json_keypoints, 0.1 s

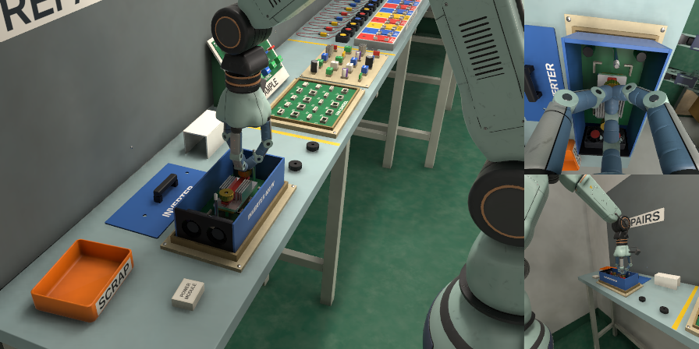R 407 -71 86, 0 0 -100, -91 42 0, 0, tips 0 -6 144, 5 4 144, -6 3 144. Base. Camera 48 700 613, 33 -77 -54, -92 -39 0
{"arm": {"points": [407.1, -71.3, 206.1, 416.0, -75.2, 86.1, 397.8, -66.9, 86.1], "thumb": [0.0, -6.1, 143.7], "index": [5.2, 4.1, 143.9], "middle": [-6.1, 3.2, 144.0]}, "base": [0.0, 0.0, 0.000]}

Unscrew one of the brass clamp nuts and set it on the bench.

{"arm": {"points": [406.9, -71.0, 206.1, 415.3, -74.8, 86.0, 396.6, -66.4, 86.2], "thumb": [0.0, -2.1, 141.7], "index": [-1.8, -0.9, 138.9], "middle": [1.9, -1.8, 139.0]}, "base": [-0.1, 0.1, 0.000]}
